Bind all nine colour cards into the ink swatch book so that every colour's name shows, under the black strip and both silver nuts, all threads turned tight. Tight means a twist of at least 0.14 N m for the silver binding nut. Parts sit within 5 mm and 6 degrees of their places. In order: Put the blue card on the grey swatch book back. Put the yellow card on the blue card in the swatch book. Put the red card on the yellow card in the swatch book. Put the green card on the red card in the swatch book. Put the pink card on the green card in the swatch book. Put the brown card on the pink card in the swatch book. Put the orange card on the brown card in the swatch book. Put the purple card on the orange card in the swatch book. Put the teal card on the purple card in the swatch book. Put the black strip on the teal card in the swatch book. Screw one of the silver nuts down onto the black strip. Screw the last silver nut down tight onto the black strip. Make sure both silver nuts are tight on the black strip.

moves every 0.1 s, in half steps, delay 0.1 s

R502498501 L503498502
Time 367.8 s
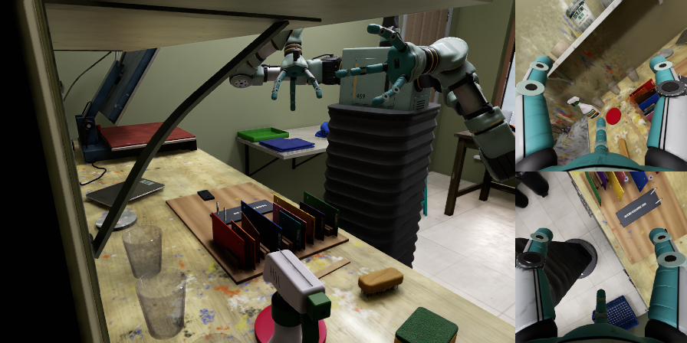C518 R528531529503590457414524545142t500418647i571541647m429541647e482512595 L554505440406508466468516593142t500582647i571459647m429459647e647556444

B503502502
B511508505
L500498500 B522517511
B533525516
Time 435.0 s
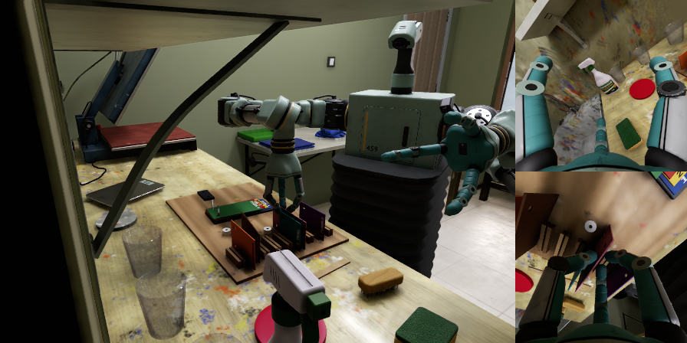C518 R513591449503600495585500553015t500484647i513508646m487508646e478538514 L567540383412508454455516588142t500582647i571459647m429459647e658592400

hold
hold
R500500503t500504500i497498500m503498500
Rt500505500m504498500
Rt500505500i496497500m504498500
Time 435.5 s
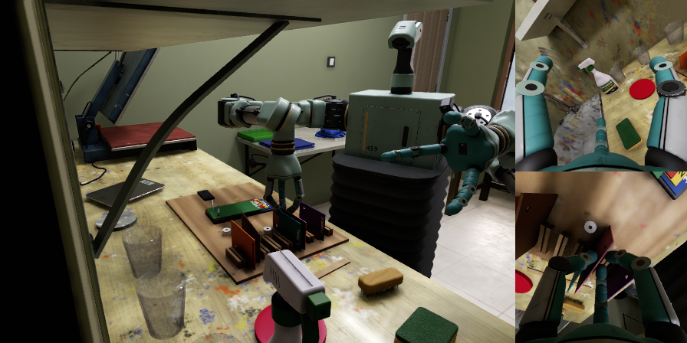C518 R513592449503600495585500553013t500486647i512508646m488507646e478538514 L567540383412508454455516588142t500582647i571459647m429459647e658592400

Rt500505500i496497500m504498500
Rt500501500i496498500m504498500
R502498501t500500499i496498500m504497500
Rt500499499i495497500m504497500
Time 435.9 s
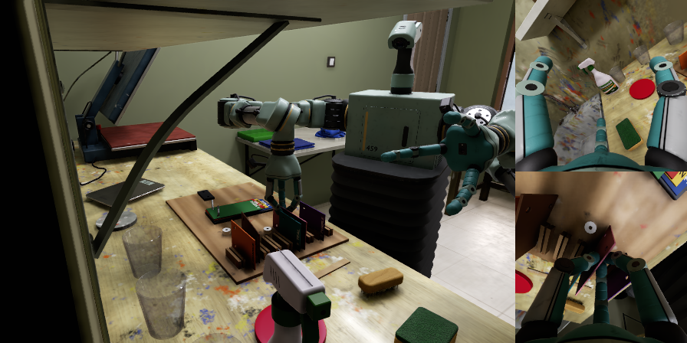C518 R513592449503600495585500553005t500489647i509505647m492505647e478538514 L567540383412509454455516588142t500582647i571459647m429459647e658592400

Rm500500499
Rt500507497i494496496m506496496
Rt500512495i489493492m512493492
Rt500515493i485491488m517490489
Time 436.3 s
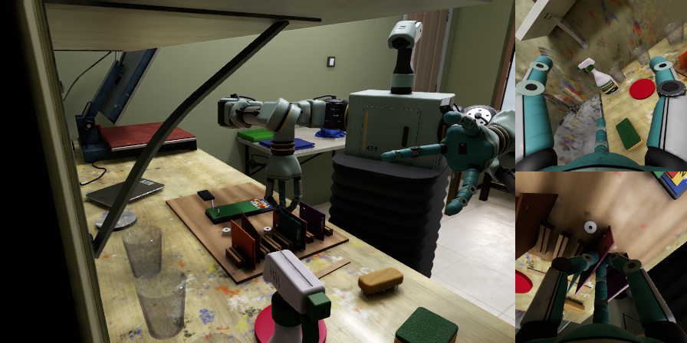C518 R513592449503600495585500553001t500489646i506504647m493504646e478538514 L567540383412508454455516588142t500582647i571459647m429459647e658592400

R500498503m516491489
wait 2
R500482503
R499462504
R493436512498490499500
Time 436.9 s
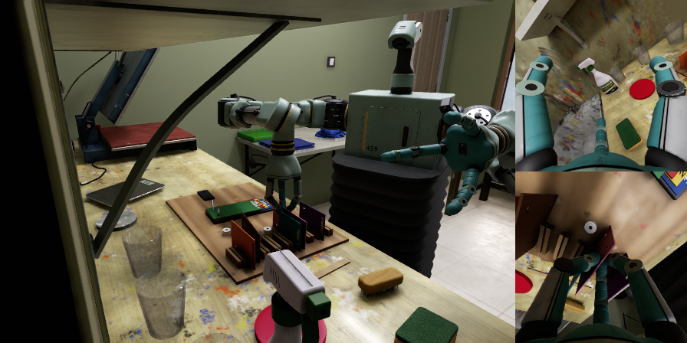C518 R513591449503600495585500553000t500490646i505504646m494504646e478538514 L567540383412509454455516588142t500582647i571459647m429459647e658592400

R485424524495478496500
R464432548486454492500
R445452571476434485500
R425476589463420480500
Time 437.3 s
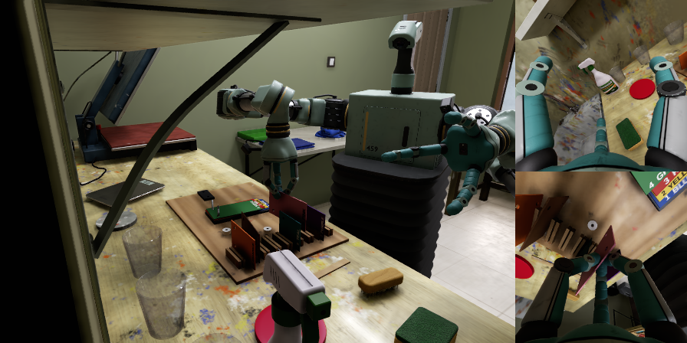C518 R510581453506600492577501564000t500490646i505504646m494504646e477532518 L567540383412508454455516588142t500582647i571459647m429459647e658592400

R413494595452416474500
R409506594441422472500
R408512589433428470500
R412514579424440472500
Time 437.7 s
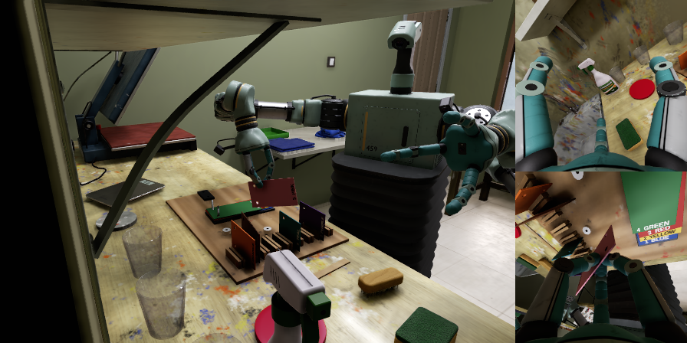C518 R497580467527593474543512590000t500490646i505504646m494504646e472539546 L567540383412508454455516588142t500582647i571459647m429459647e658592400

R415516569419450475500
R419518560415462480500
R423520550413472483500
R429520542413480490500
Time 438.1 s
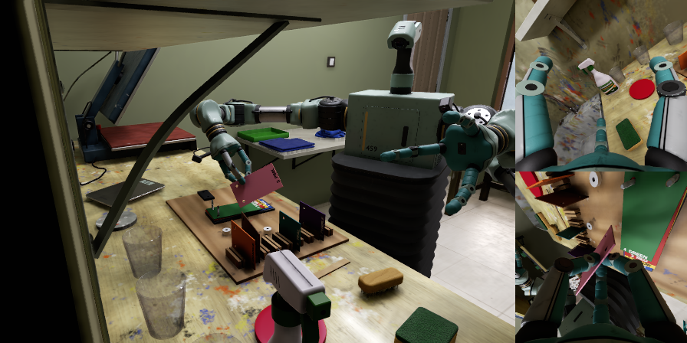C518 R484582477550570449522547586000t500490646i505504646m494504646e476549572 L566540384412509454455516588142t500582647i571459647m429459647e658592400

R435522534412488495500
R441522526413494503500
R447526518415500507500
R456528510423506513500
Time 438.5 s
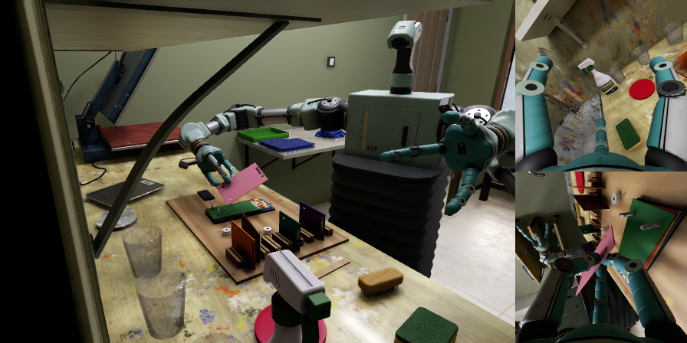C518 R474585482557538427519580557000t500490646i505504646m494504646e480554582 L566540384412509454455516588142t500582647i571459647m429459647e658592400

R465532504432508515500
R478534499448508514500
R487534498465506511500
R496524499480504507500
